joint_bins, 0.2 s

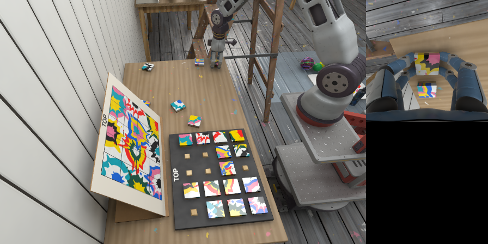R joints 51 39 107 0 34 -132, 633 -425 16, 0 -1 -100, 16 99 -1, 46, tips 18 -30 147, 18 32 147, -18 32 147, -18 -31 147. Torso joints 386. Camera 896 555 746, -5 -62 -78, -100 9 -1

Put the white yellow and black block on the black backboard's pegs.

128 124 128 128 133 128 63 128 126 128 128 127 127 128 127 127 128 129 127 128
